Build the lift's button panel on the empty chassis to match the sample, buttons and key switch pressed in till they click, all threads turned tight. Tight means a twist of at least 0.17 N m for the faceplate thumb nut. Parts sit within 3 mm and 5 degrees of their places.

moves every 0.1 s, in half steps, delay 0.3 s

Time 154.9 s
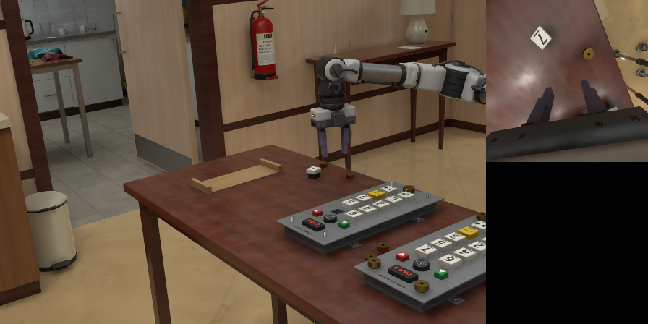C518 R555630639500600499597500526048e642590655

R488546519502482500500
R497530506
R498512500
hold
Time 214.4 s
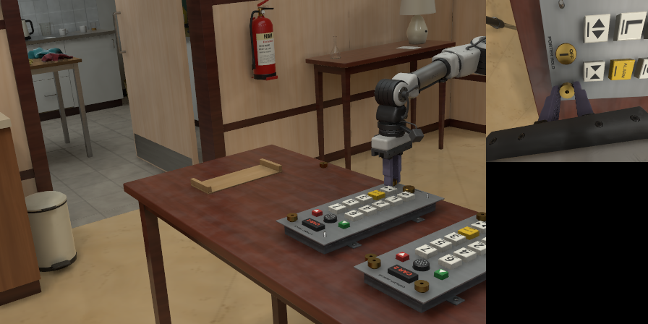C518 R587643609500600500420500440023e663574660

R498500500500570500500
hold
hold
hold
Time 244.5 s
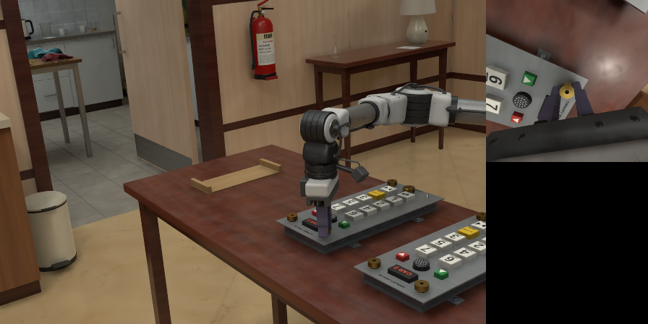C518 R536642541500600500468500405023e599593607

R498502500500616502500
R498502500500610502500
R500502500502570500500e498502496
hold
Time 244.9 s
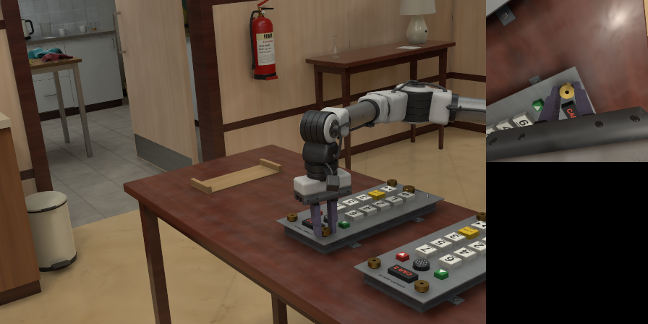C518 R536642541500600500403500474023e599591607

R500502500500504500500
hold
hold
R500502500500500500510
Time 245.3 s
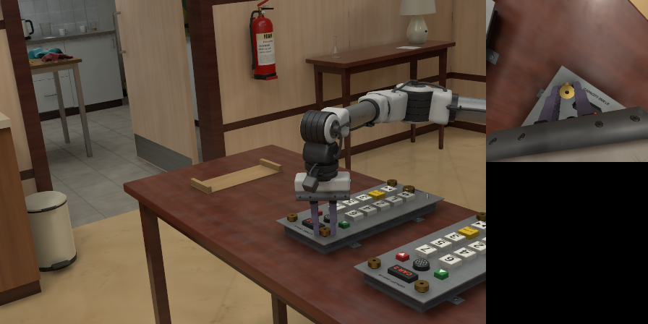C518 R536643541500600500401500516023e599590607

R500502500500500500508
hold
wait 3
R500500500500492500500
R500498500500452500500
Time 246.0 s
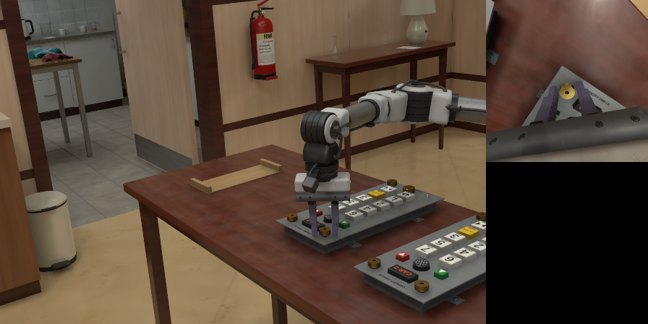C518 R536643541500600500401500516031e599591607

R500496500498408500500
R500496500498386500500
R498500500500382500500
R498500498500384500500
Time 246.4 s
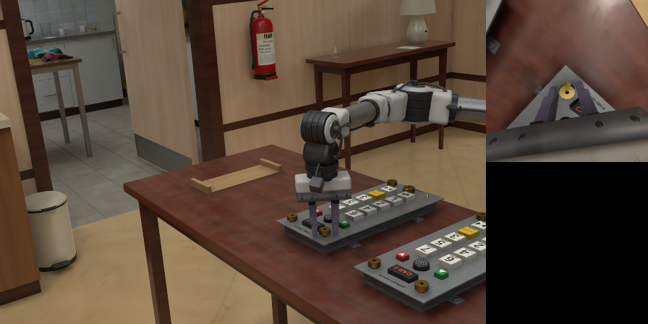C518 R536643541500600500400500492031e599591607

R500500498500384500500
R500500500500382500500
R500500500498382500500
R500500500498384500500
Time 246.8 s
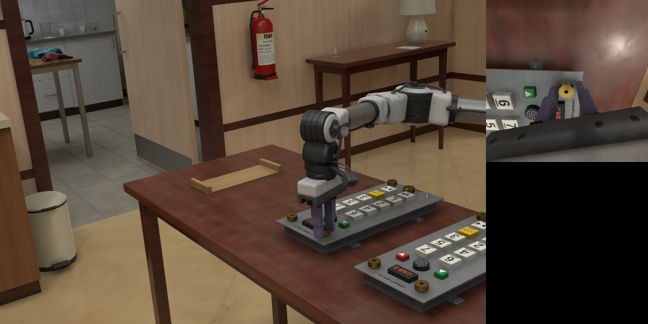C518 R536642541500600500442500419031e599592607

R500500500500384500500
R500500500500382500500
R500500500500382500500
R500500502500384500500
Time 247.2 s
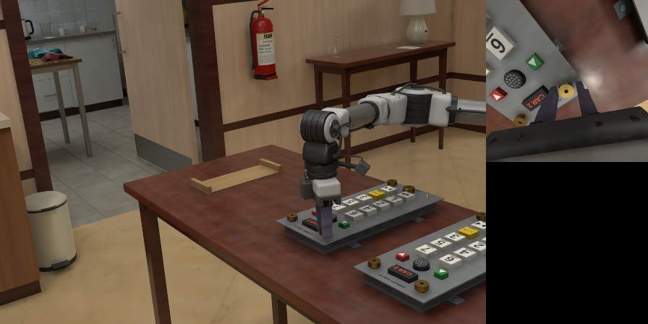C518 R536642541500600500525500403031e599592607

R500500500498384500500
R500500500498384498500e498510498
R500500500500382500500
R500500500500382500500
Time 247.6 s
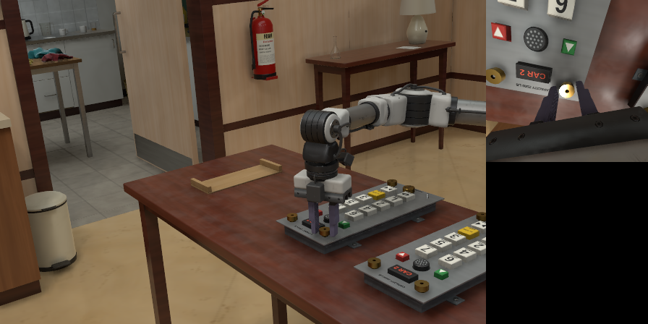C518 R536642541500600500590501457031e599593607

R500500500500384500500
R500500500500384500500
R500500500498382500500
R500500500498382498500
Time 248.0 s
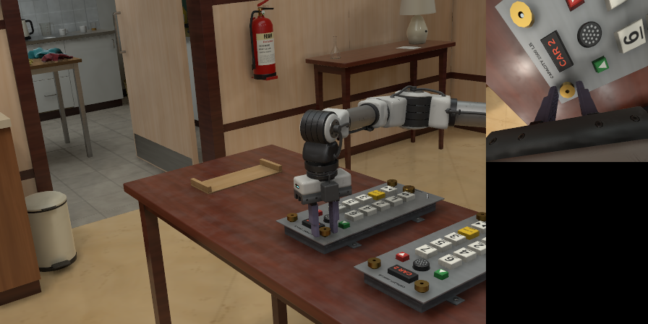C518 R536642541500600500591500542031e599594607

R500500500500384498500
R500500500500384500500
R500500500500390500486
R500500500500430500500
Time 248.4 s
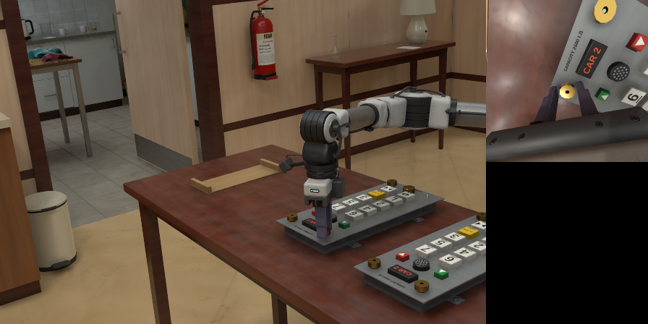C518 R536642541500600500527500596031e599595607

hold
hold
hold
hold
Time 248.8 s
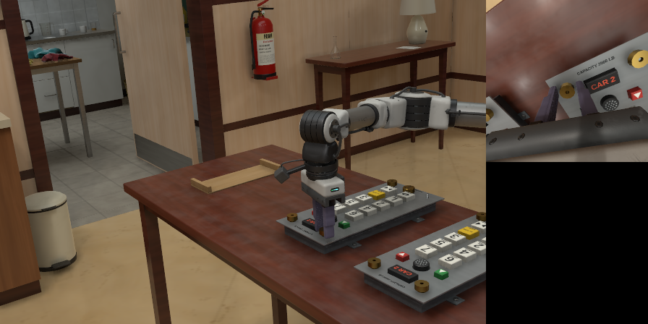C518 R536642541500600500465500593031e599595606

R500500500500508500500
R500500500500548500500
R500500500500592500500e498506498
R500500500500612500500
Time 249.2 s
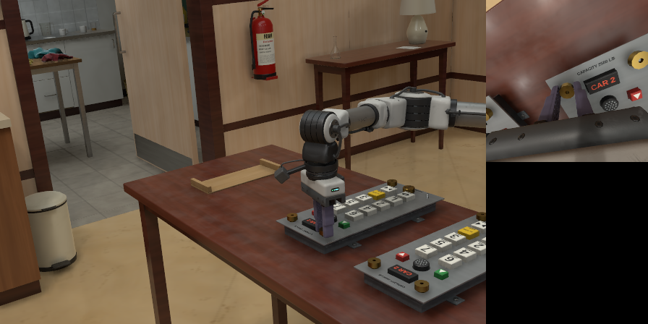C518 R536642541500600500465500594023e599595606

R500500498500616500500
R500500498502618500500
R500500498502618500500
R500500498502616500500
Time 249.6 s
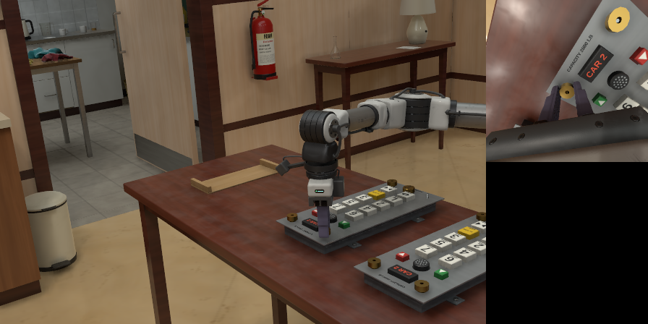C518 R536642541500600500520500598023e599596607

R500500498502616500500
R500500498500618502500
R500500498500618502500
R500500496500616500500e500504500
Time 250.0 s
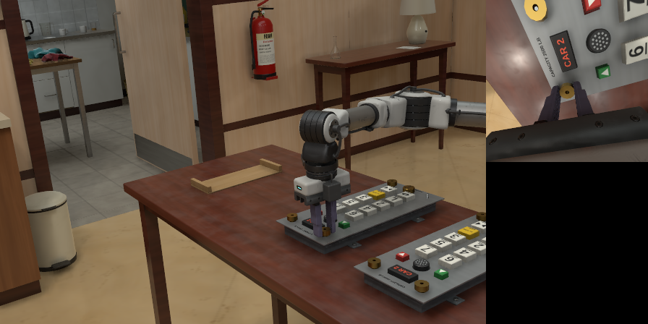C518 R536642541500600500593500538023e599595607

R498500496500616500500
R498500496500618500500
R498500498502618502500
R498500498502616502500
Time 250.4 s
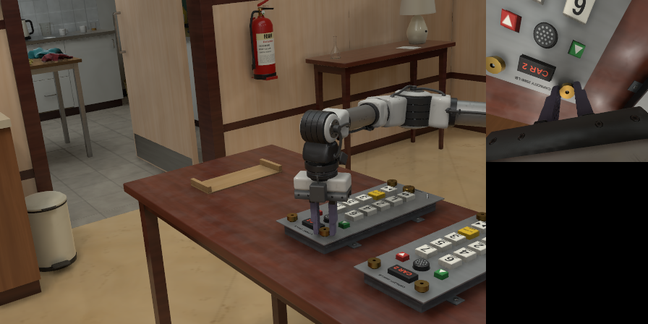C518 R536642541500600500588500453023e599594607

R498500498500616502500
R498500498500618502500
R498500498502618500500
R498500498502618500500
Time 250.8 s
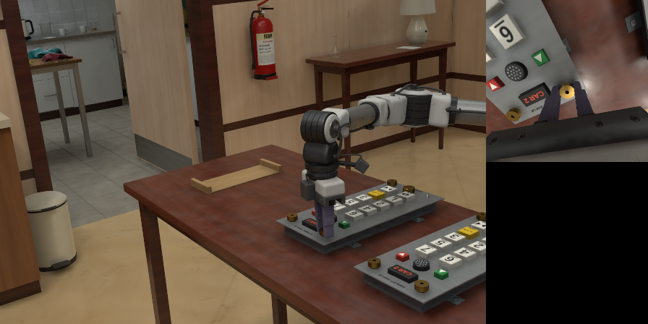C518 R536643541500600500521500402023e599593607

R498500498502616502500e500498498
R498500500502616502500
R498500500500618500500
R498500500500618500500
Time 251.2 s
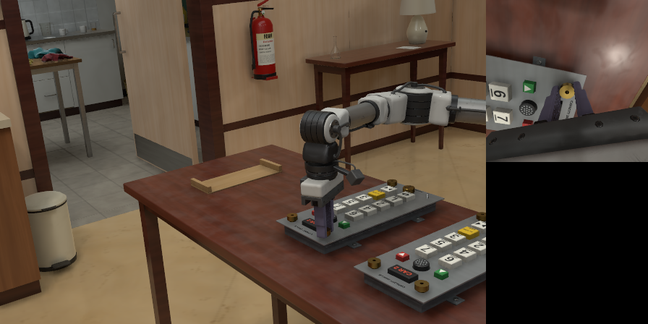C518 R536643541500600500439500421023e599592607

R498500500502610500500
R498500500500568500500
R500500500500524500500
hold
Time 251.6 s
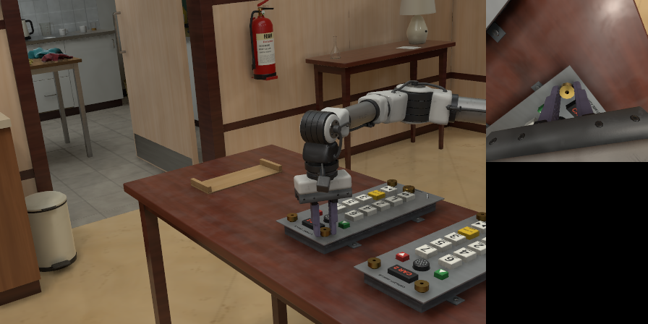C518 R536643541500600500400500496023e599591607

hold
R500500500500500500510
R500500500500500500508
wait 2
R500500500500492500500
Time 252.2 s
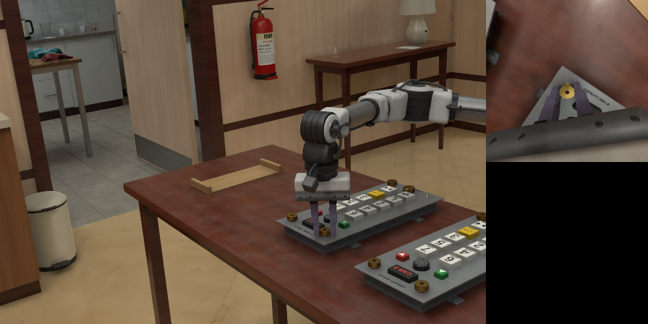C518 R536643541500600500401500516023e599590607

R500500500500452500500
R500500500500408500500
R500500500500388500500
R500500500500384500500
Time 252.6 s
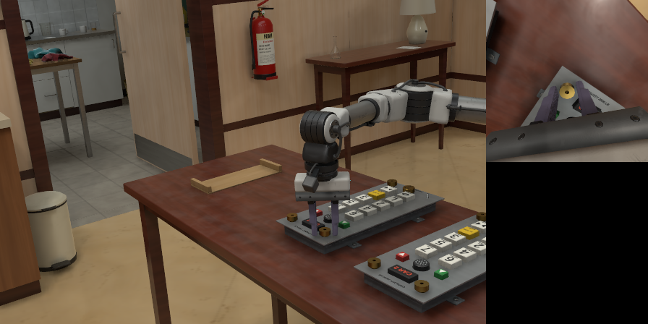C518 R536643541500600500401500514031e599590607

R500500500498382500500
R500500500498382500500
R500500500500384500500
R500500500500384500500e498510498
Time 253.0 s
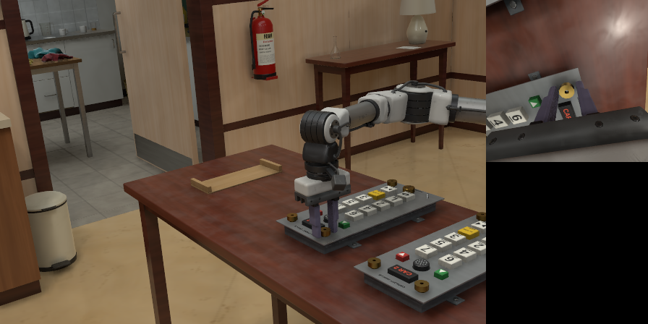C518 R536643541500600501419500442031e599591607

R500500500498384500500
R500500500498382500500
R500500500500382500500
R500500500500384500500
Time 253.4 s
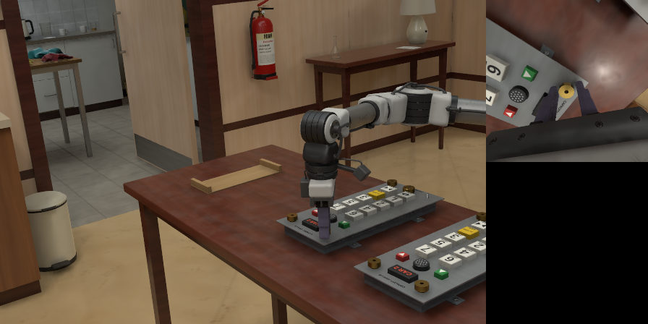C518 R536642541500600500492500400031e599593607

R498500500500384500500
R498500500498382500500
R500500500498382500500
R500500500500384500500
